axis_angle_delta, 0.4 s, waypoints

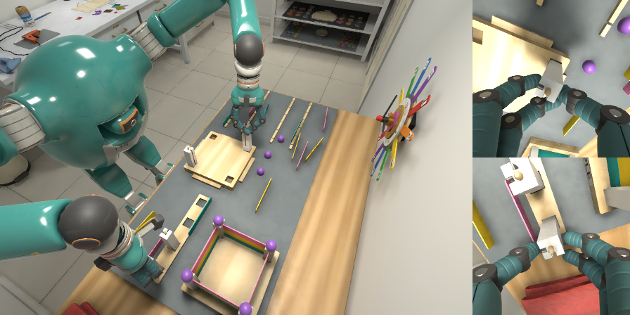R 518 -287 98, 0 0 -100, 97 -23 0, 25, tips 0 -21 145, 12 22 146, -12 20 147. L 517 163 119, 7 -15 -99, 91 42 0, 3, tips 0 13 144, 12 -18 147, -12 5 143. Camera 774 -295 651, -34 51 -79, 85 52 -3

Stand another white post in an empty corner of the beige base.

right position: 0.0 0.0 -0.2; gripper: 1.2; thumb: 0.0 0.8 0.0; index: 0.0 -0.6 0.0; middle: 0.0 -0.8 0.0
left position: 0.3 -0.2 -0.6; rotation: 0.64 0.76 0.12 4.0; gripper: 0.0; thumb: 0.0 -1.3 -0.6; index: 0.0 2.4 -1.1; middle: 0.0 -0.4 0.2
